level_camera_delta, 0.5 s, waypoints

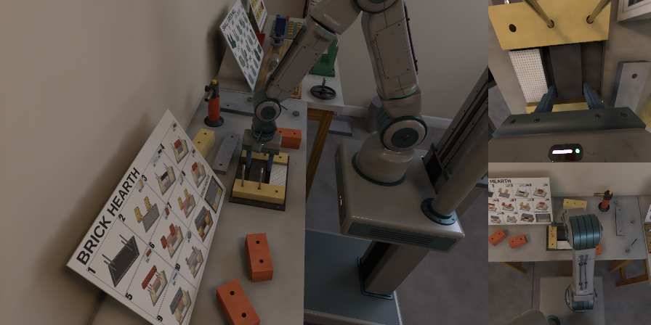R 86 658 699, 0 100 1, -99 0 17, 54. Base. Camera 683, 4 68 73, 100 -6 0

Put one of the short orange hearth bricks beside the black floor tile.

R519471473500497500502
